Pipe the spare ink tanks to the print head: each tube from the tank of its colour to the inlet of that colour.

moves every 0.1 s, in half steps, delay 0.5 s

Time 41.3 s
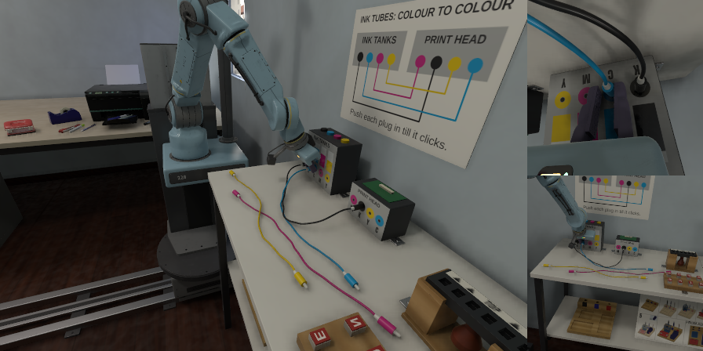C526 R537585428548586518465500594018e461481438

R508498395500554502500e530510505
R509498384500558500500e538514505
R510498380500560500500
R510500378500562500500
R509502376498564500500
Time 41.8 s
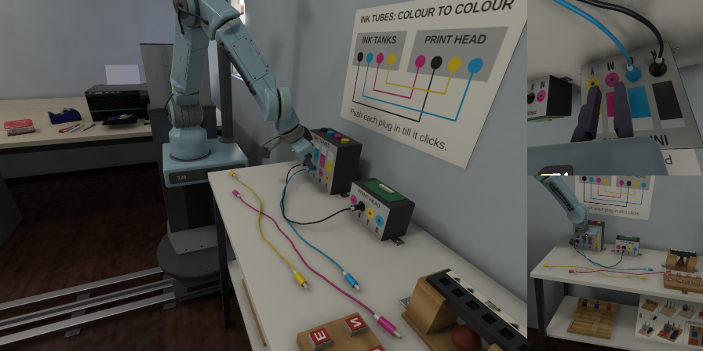C526 R535579414550586507487500599018e459478441

R509504376498564500500
R509506376500562500500
R509506376500562500500
R508506378498560500500
R510508386499556502500
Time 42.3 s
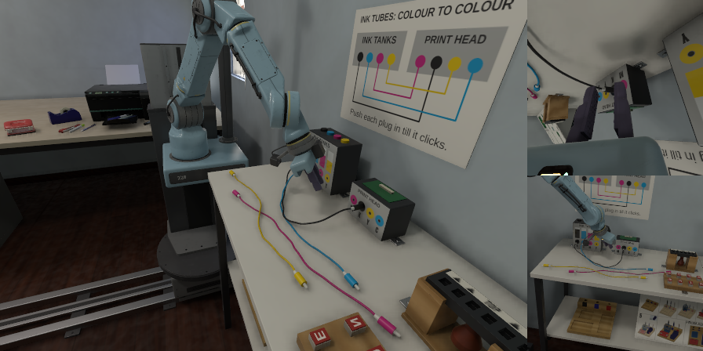C526 R537578381546586479543500590022e472485442

R510516402500546500500
R512528425500532500500
R508532450498518500500
R507536471
R503522487
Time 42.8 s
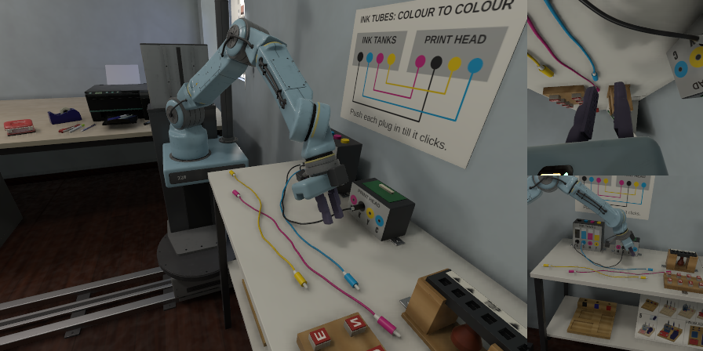C526 R540579348526587458585500553022e493506438

R500508494
hold
hold
R500510492
R502520483502500500500
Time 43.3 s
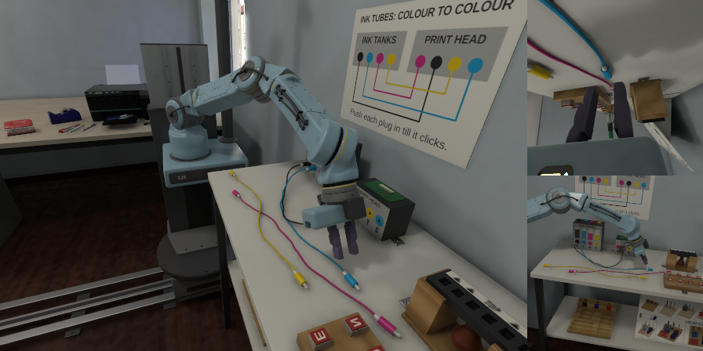C526 R542587336519586454592500539022e498523431

R503532479
R503534479
R504530483
R503518489
R503508495
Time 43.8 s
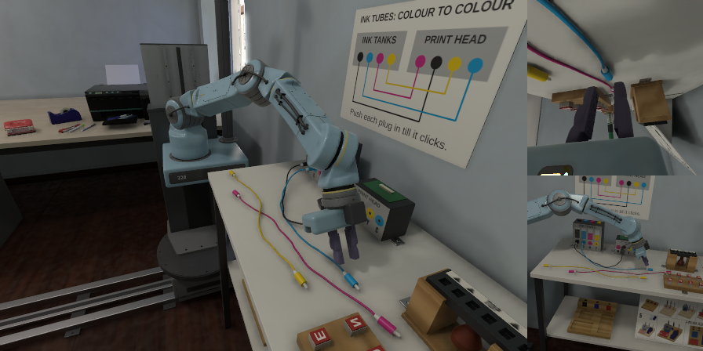C526 R543589334519587454592500539022e497526428

hold
hold
R500500500500500500478
hold
hold
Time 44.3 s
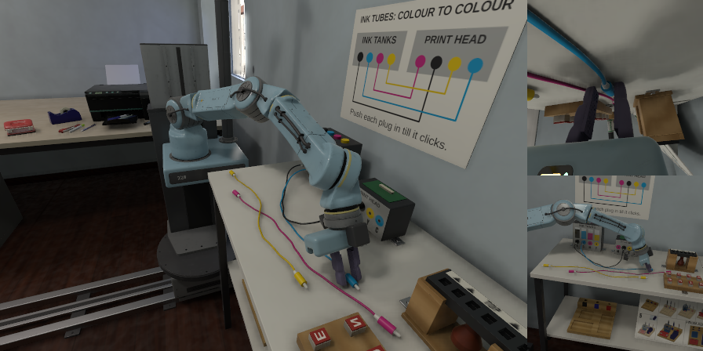C526 R544595330519587454592500539022e496534424

hold
hold
hold
hold
hold
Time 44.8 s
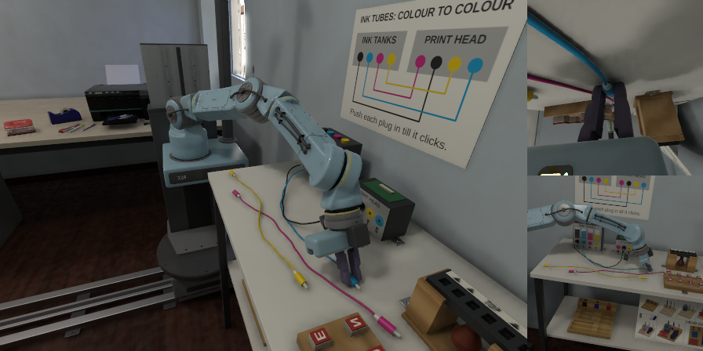C526 R544595330519587454592500539012e496535424

R500484500
R500466500
R500446502500496500500
R501440504500492500500
R503448512500482500500
R507468521500470500500e490460511
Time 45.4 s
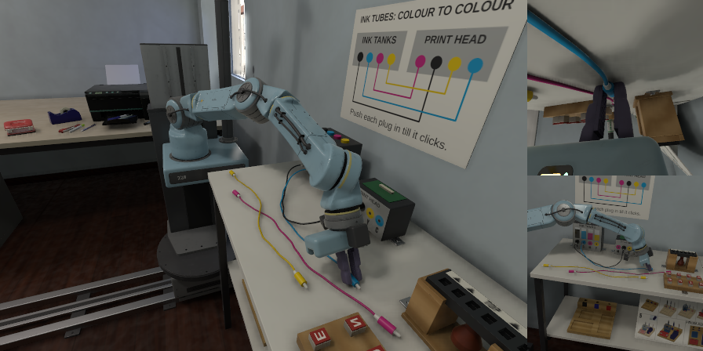C526 R544594330519587454592500539011e496534424

R509484527500458500500
R512492532500448500500
R511496534500444498500
R514498538500442498500
R514496538500440500500
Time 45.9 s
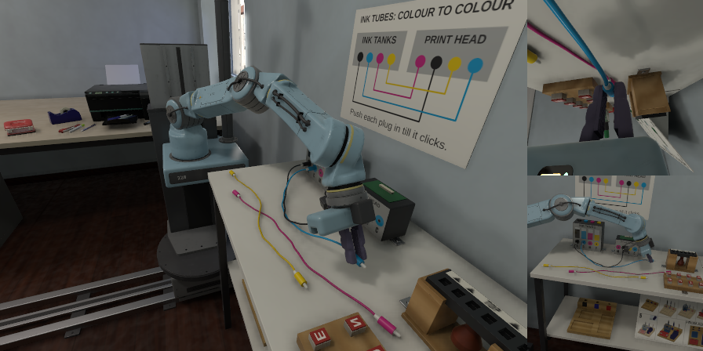C526 R544582332524587456588500548011e494525426

R513498536500440502500
R511498536500440500500
R512498540502442500500
R515498542502440500500
R516500539500442500500
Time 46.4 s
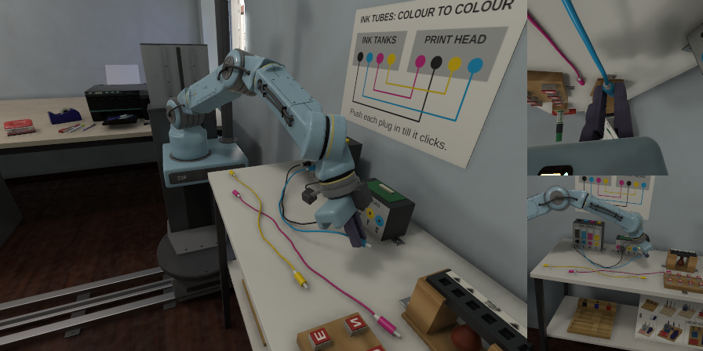C526 R548580342544587476548500588011e486516423

R513500536500446500500
R512500532500454500500
R515512525500466500500
R517524518500478500500
R518530512502490500500
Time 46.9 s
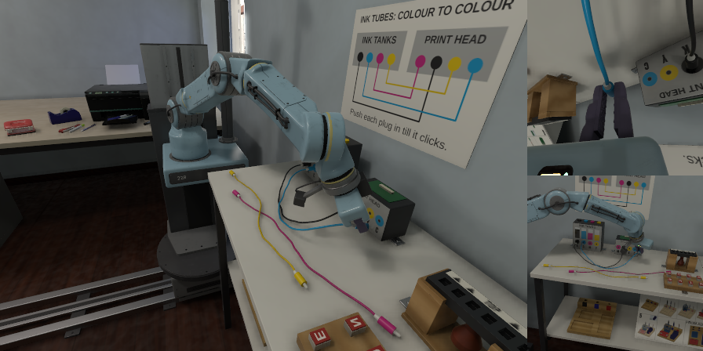C526 R551580352549587501499500600011e481520417

R514528507
R509518504
R502506501
hold
hold
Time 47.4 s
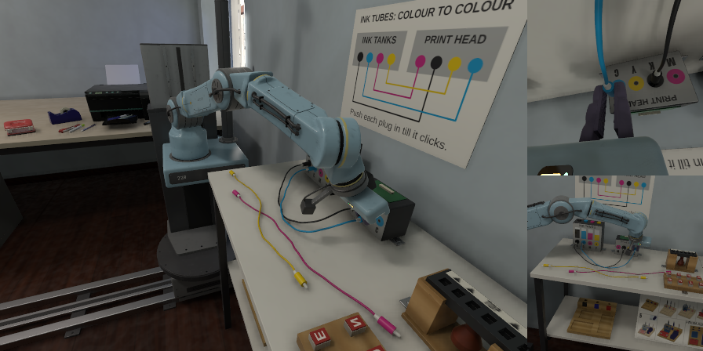C526 R556584359546587517466500594011e484528415

hold
R509500502498498500500
R516500506
R518502508
R518500508
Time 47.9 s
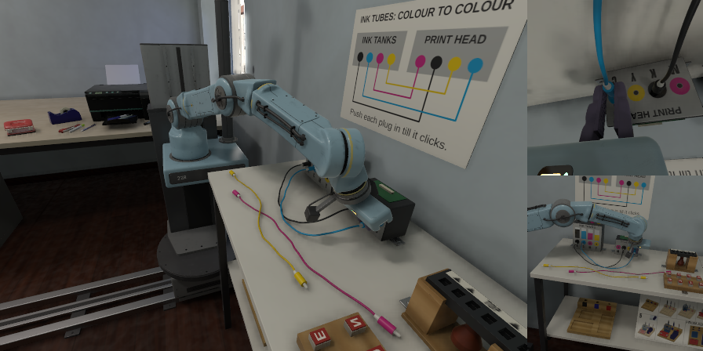C526 R557586360546587517466500594011e484530415

R520500507
R523500509
R523500509
R522500507
R509500502
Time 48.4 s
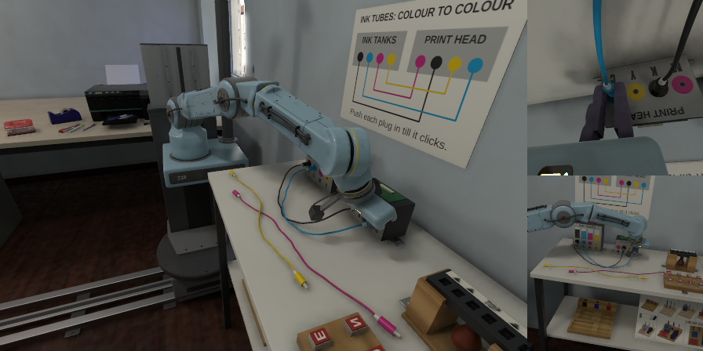C526 R560586361546587517466500594011e486532416

R500500498
R498500499
hold
hold
hold
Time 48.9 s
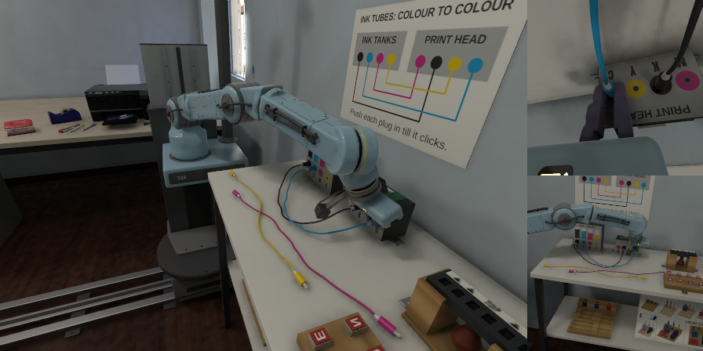C526 R562586362545588517466500594011e488534417

hold
R498500499
hold
hold
R497500497500500500510
R497500497500500500507
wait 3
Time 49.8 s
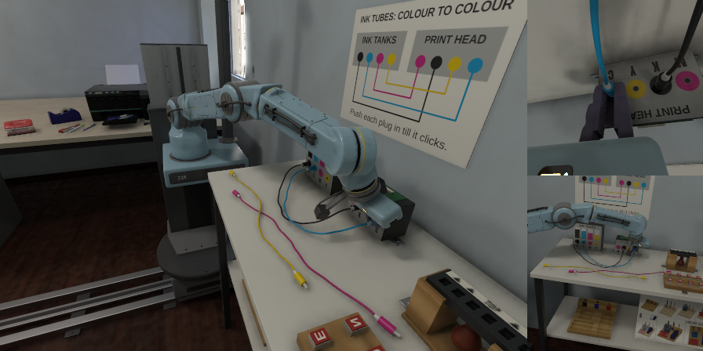C526 R562586362546587517465500594011e487533416

hold
R489484497
R476468496
R465464507500492500500
R456474522500480500500e478436510
R441484542500466500500
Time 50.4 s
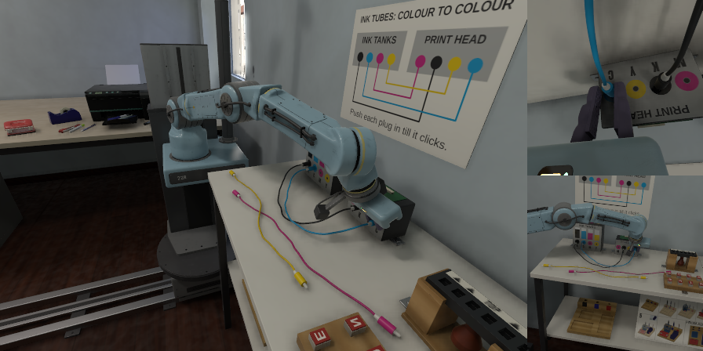C526 R562586362546587517465500594018e487534416

R425492561500454500504
R413496572500446500500
R408496577500442500500
R403496581500438500500
R403498579500438500500
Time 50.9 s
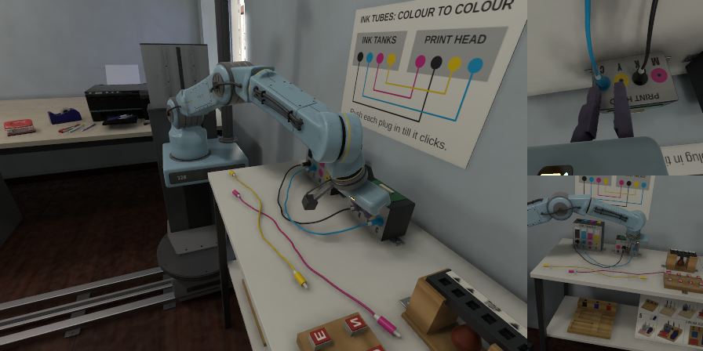C526 R551579366543587523452500588018e481518418

R406500578500438502500
R406500578500438502500
R408500577502440501500e448460515
R406502578502440501500e429466504
R406504578500438500500e418472496
